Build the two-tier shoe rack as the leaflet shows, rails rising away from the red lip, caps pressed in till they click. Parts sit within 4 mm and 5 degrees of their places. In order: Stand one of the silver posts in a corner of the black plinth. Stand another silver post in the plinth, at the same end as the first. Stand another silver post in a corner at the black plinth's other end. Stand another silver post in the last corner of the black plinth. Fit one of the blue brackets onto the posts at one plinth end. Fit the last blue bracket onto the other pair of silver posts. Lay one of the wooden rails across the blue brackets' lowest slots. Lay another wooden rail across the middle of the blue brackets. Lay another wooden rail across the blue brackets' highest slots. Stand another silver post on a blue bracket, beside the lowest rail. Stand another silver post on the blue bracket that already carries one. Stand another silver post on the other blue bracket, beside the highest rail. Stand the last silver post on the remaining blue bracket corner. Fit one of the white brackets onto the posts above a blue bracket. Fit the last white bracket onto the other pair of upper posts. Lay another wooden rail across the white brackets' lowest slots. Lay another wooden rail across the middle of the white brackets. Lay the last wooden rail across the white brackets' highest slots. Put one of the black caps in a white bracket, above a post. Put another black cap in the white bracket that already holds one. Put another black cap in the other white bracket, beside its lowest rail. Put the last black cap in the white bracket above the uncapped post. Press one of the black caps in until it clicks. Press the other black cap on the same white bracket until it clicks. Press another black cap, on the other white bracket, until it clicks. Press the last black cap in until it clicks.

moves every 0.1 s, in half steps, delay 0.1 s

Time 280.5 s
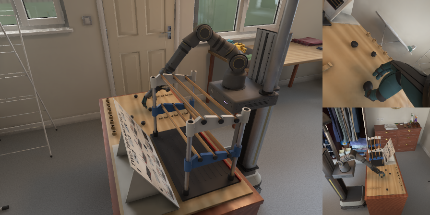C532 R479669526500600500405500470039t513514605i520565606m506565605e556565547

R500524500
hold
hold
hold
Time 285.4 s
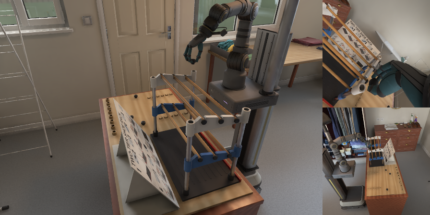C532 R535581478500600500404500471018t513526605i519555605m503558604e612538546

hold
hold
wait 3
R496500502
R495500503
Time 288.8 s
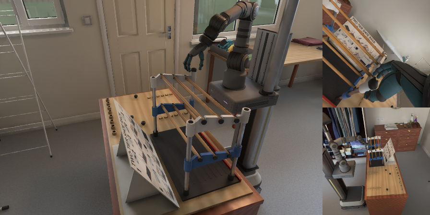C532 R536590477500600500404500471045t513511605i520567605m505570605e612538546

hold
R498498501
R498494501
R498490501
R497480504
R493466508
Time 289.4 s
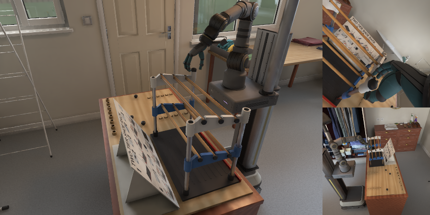C532 R536590477500600500404500471045t513510605i520568605m505569605e612538546

R476466528501504502500
R450484556499508503500
R426512581500512500500
R412538597500514500500
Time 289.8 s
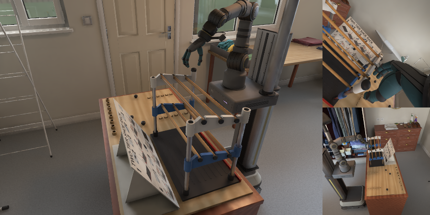C532 R533585480500600500404500472045t513510605i520568605m505569605e613538546

R407552602500514500500
R407562602500516500500
R409566601500516500500
R411568600500516500500
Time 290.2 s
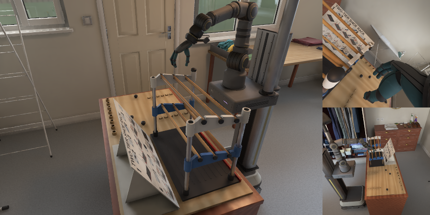C532 R519592496500600500402500479046t513510605i520568605m505569605e610538545

R413570599500514500500
R413572599501514502500
R413574599501514502500
R412574597501516502500
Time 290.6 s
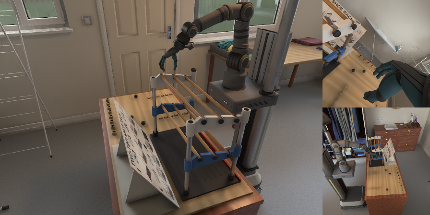C532 R506603511501600500401501487046t513510605i520568605m505569605e603538541

R414576596500516500500
R414576596500516500500e413526467
R415578595500516500500
R415578595501516502500
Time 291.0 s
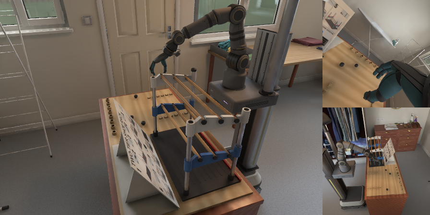C532 R492615526501600500400501495046t513510605i520568605m505569605e591541536

R415578595501516502500
R415580595501514502500
R417582594501514502500
R416582593501514502500
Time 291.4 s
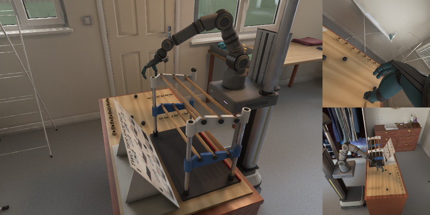C532 R479627541501600500400501504046t513510605i520568605m505569605e575547535

R418584592498514501500
R419584589498514501500
R421586588498516501500
R420588586501516502500
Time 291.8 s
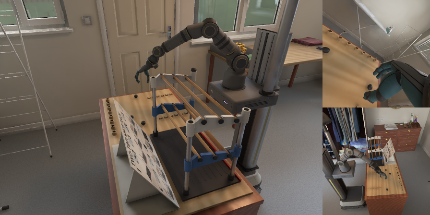C532 R466640556501600500401501512046t513510605i520568605m505569605e561559540

R429584577501514502500
R442574562501512502500
R458556545
R473540527501506502500
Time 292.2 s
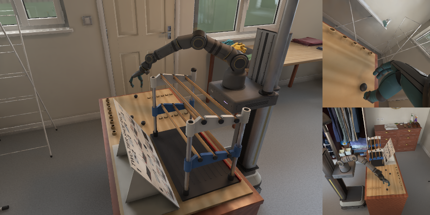C532 R454654569501600500402501519046t513510605i520568605m505569605e549575546

R486526516
R494514505
hold
hold
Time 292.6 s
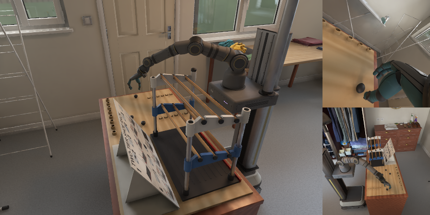C532 R451659572500600500402500522046t513510605i520568605m505569605e547583548

hold
hold
hold
R502498499
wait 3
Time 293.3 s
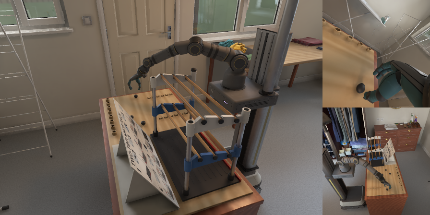C532 R451660572500600500402500522046t513510605i520568605m505569605e547583548

R500536496t500503500i500498500m500497500
R501570493t500504499m500498500
R501586493t500502500
R501574497t500504500i500498500m500498500
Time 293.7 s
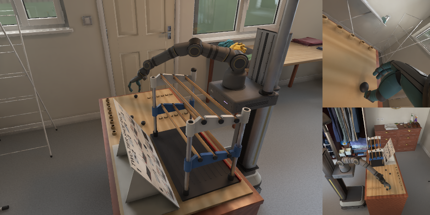C532 R451665571500600500402500522041t513513604i520566605m505567605e546585548

R502546499498500501500t500499500i500499500m500499500
Rt500499500
Ri500501500
hold
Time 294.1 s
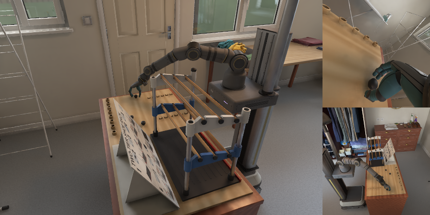C532 R451673571500600500402500522040t513513605i520565605m505566605e545590549

hold
Rt501507500i498496500m498495500
Rt500507501i499497501m498497501
Rt501512499i500493499m499493498
Rt501512498i500493499m500493498
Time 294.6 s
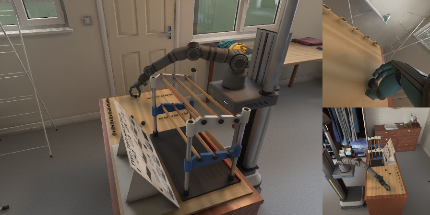C532 R451673571500600500402500522032t513518605i519563606m503562606e545590549

Rt501512498i500493499m500493498
Rt501512497i499493498m500493497
Rt500511497i499493498
Rt499511497
